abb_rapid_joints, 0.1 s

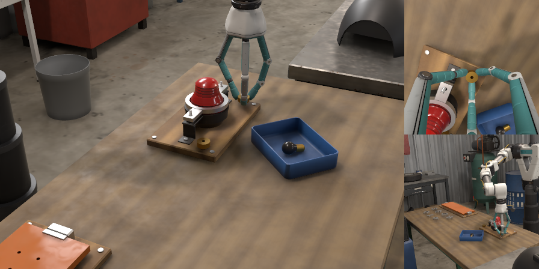R joints 74 -11 -95 44 -100 77 -114, 542 213 33, 0 0 -100, 99 -17 0, 19, tips 0 -15 199, 14 8 199, -15 9 199. Torso joints 473. Camera 892 -820 577, -34 79 -51, 92 39 -1
MoveAbsJ [74.1,-11.1,-94.6,43.9,-100.4,77.5,-113.7], vmax, fine, tool0;
g_MoveTo 19.4;
Set_thumb [0.0,-15.3,198.6];
Set_index [13.7,7.9,198.8];
Set_middle [-14.6,9.1,199.3];
Set_torso [473.0];

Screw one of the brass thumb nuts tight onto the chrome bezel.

MoveAbsJ [76.4,-9.8,-94.0,47.4,-99.2,79.4,-121.0], vmax, fine, tool0;
g_MoveTo 4.4;
Set_thumb [0.0,-5.3,195.7];
Set_index [1.0,0.9,193.8];
Set_middle [0.6,-0.7,193.2];
